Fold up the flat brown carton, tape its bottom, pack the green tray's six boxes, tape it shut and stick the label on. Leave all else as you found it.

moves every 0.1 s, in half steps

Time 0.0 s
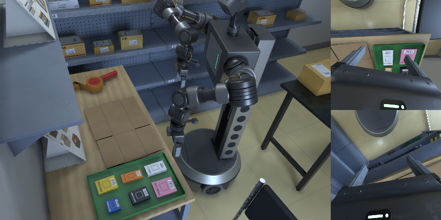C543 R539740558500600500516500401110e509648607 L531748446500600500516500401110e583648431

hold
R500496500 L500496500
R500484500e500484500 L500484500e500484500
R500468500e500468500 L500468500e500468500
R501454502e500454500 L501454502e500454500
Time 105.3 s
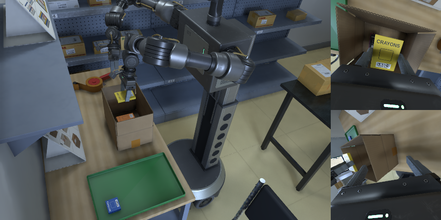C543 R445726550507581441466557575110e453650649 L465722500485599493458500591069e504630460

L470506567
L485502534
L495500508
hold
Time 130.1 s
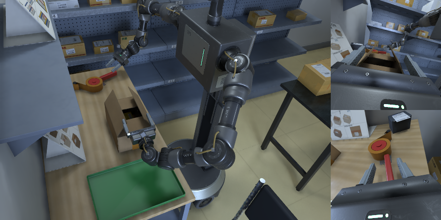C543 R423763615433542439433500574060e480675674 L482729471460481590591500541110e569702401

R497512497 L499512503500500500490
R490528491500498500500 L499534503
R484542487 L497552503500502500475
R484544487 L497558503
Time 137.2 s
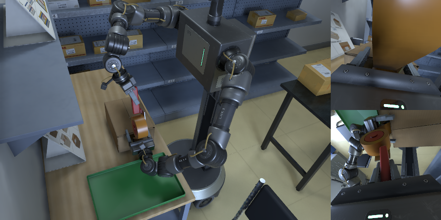C543 R484707470546588491461530587022e460634540 L482748471461480590592500540084e564714410

R502532495510500503500
R500512496515500505500
R500498494511500506500
R497498503508500505500
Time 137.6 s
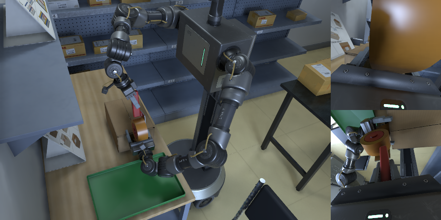C543 R484709469544590495461524589022e464635535 L482748470461479590592500540085e565715410

R494484511503500503500
R490470519500500500500
R489458521499500498500
R490458523499500498500
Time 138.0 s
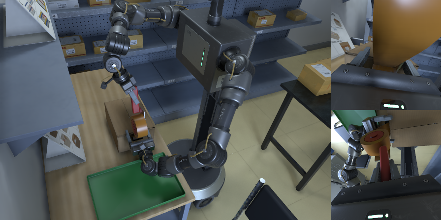C543 R483703471545589492461528588022e461633539 L482748470461480590592500540085e565714410

R490460523499500498500
R488464524497500499500
R487472527497500499500
R486478529497500499500
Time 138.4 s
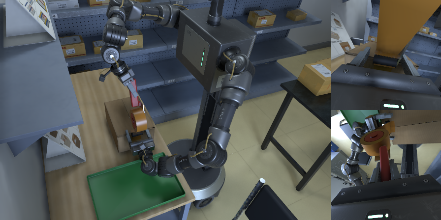C543 R482697475547587487462534586022e456631547 L482748470461480590592500540085e565714410

R487488528497500499500
R487494528495500498500
R483500534494500496500
R478502543494500496500
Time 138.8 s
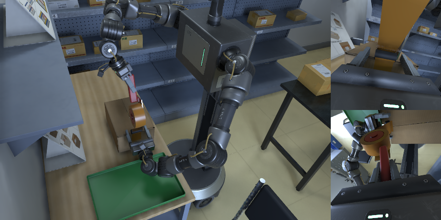C543 R480696480549585482463539584022e451632556 L482748470461480590592500540085e565714410

R472508560494500496500
R468512572492500497500
R464516583492500495500
R459518589492500495500 L500510500
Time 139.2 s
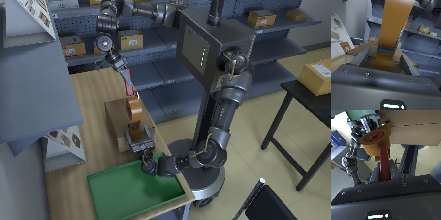C543 R473697495553581474465548580022e443637574 L482748470461480590592500540085e565714410

R458520589492500495500
R460522591492500497500e487516599
R459522589494498496500
R460522591495500498500
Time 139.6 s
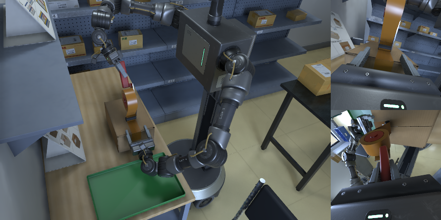C543 R465700512557575467467558574022e439643596 L482748470461480590592500540085e565714410

R460522591495500498500
R458522591497500497500
R460522591497500497500
R460522591497500499500
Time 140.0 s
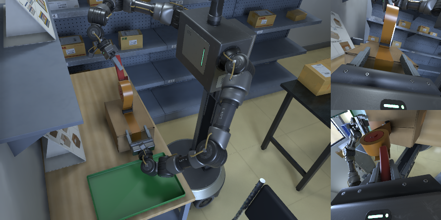C543 R457703530559570460469566569022e440647616 L482748470461480590592500540085e565714410

R460522591497500497500
R458522591495500498500
R458522589496500500500
R461520586497500499500
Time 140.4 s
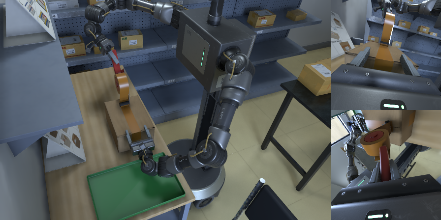C543 R450706548562563454472573562022e444650631 L482748470461480590592500540085e565714410

R463518577497500499500e516488535
R469516568497500499500
R472514556500500500500
R477510545500500500500
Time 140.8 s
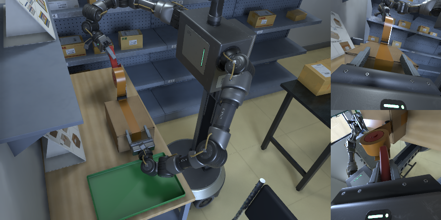C543 R444708561564559451474577558022e447649638 L482748470461480590592500540085e565714410

R482510537500500500500
R484512532500500500500
R486512525500500500500
R489508517492500497500
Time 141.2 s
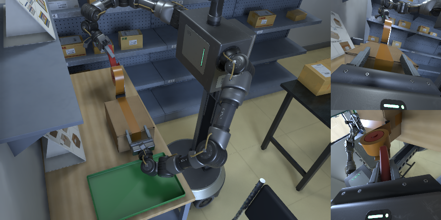C543 R441710567564559450474577558022e448649638 L482748470461480590592500540085e565714410

R491512514490500495500
R494514511490500495500
R495518504490500497500
R499518498490500495500
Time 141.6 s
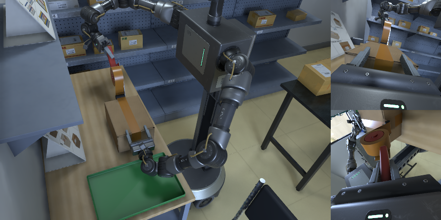C543 R440713569565555448476580555022e448651639 L482748470461480590592500540085e565714410

R502520495
R502520493492500497500
R503526490492500497500
R503532490492500497500
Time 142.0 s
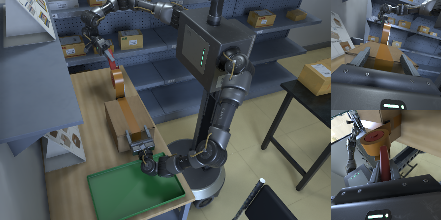C543 R440719569565554446477581553022e447654638 L482748470461480590592500540085e565714410

R505528485497500499500
R508516477503500501500
R514496464510500505500
R519478454518500508500
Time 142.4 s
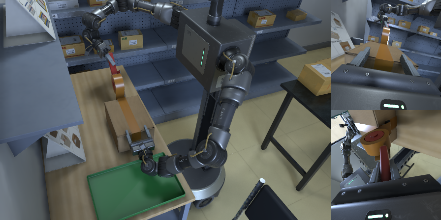C543 R442722565563562452473575561022e446655637 L482748470461480590592500540085e565714410

R522462446523500510500
R524456441526500511500
R524458441528500511500
R522466446523500510500
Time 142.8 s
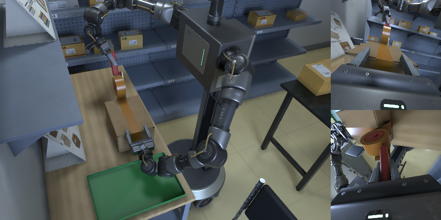C543 R447714554555578469466555577022e444648629 L482748470461480590592500540085e565714410

R515476462513500506500
R508486476504500500500
hold
hold
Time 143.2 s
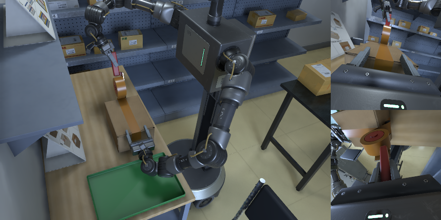C543 R448712551552582475464547581022e442644622 L482748470461480590592500540085e565714410

hold
R490496519493500498500e510482520
R478496543491502504500e519476544
R469510559486506518500
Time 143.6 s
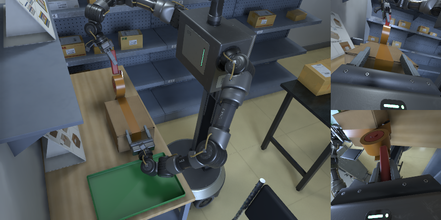C543 R446712556550582472464549579022e444641626 L482748470461480590592500540085e565714410

R469528557480510536500 L501508497
R472544554472512545500 L502490495
R475554553469512548500 L503470490497500499460
R478566554468512549500 L505456490493500498460
